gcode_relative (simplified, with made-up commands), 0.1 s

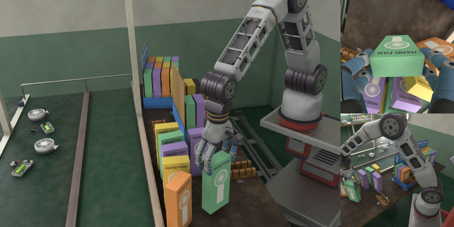R 861 -6 210, 0 0 -100, 99 -12 0, 81, tips 18 -49 146, 18 48 147, -18 48 147, -18 -49 146. Base. Camera 1546 492 834, -62 -63 -47, -70 72 -4

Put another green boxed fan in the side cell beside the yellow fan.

G91 G1 X-12.5 Y-6.4 Z18.3 A0.0 B0.0 C3.0 S66.2
